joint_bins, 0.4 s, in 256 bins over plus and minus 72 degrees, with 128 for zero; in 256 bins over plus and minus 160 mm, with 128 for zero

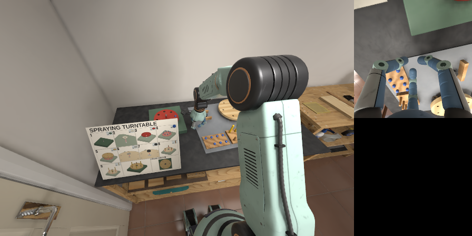R joints -1 30 98 0 43 41, 505 9 87, 1 0 -100, 76 -64 1, 24, tips 0 -20 146, 18 10 146, -18 10 146. Torso joints 274. Base. Camera 50 199 692, 66 -10 -74, -14 -99 0

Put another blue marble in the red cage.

136 120 144 130 120 147 43 128 128 128 128 128 128 128 128 128 128 128 128 128
